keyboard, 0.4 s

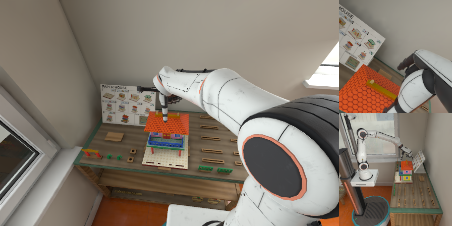R -10 529 583, 0 100 2, 12 -2 99, 99, tips 21 -15 175, 22 148 176, 9 61 108, -14 57 93, -30 55 85. Base. Camera 1615, 0 70 72, 100 0 0

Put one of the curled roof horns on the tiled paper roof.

> a34 s18 q1 j1 x24 thumb 0 19 1 index 0 -16 2
